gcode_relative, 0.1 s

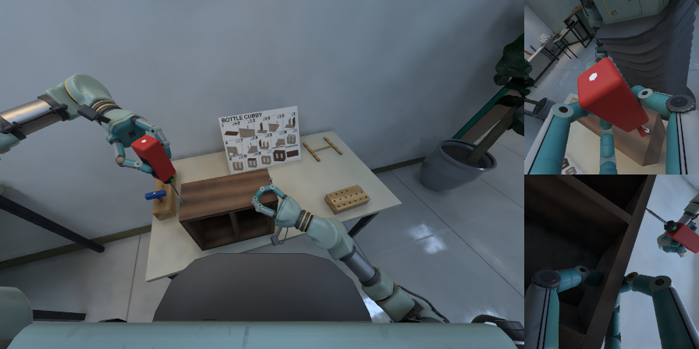R 415 25 261, 50 87 1, 0 -1 100, 10, tips 0 -19 133, 3 7 132, -8 8 132. L 404 240 443, -49 -78 -40, -84 54 -2, 30, tips 0 37 146, 6 -14 140, -8 -14 141. Base. Head 0 49. Camera 102 1 729, 66 0 -75, 0 -100 0

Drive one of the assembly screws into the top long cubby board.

T1 G91 G1 X0.0 Y0.0 Z0.0 A0.0 B0.0 C0.0 S14.3
T1 M100 (index) 0.0 -1.0 1.0
T2 G91 G1 X0.0 Y0.0 Z0.0 A0.0 B0.0 C0.0 S14.5
